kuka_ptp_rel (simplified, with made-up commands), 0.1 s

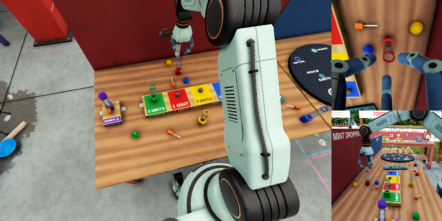R joints 2 41 67 0 65 31, 612 -26 156, 0 -1 -100, 84 -55 1, 41, tips 0 -29 147, 25 14 147, -25 14 147. Torso joints 292. Base. Head -14 62. Camera 33 194 685, 45 -11 -88, -24 -97 0

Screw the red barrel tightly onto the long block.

PTP_REL {A1 0.18, A2 0.88, A3 -0.17, A4 0.35, A5 -0.53, A6 -0.34}
GRIP(41.5)
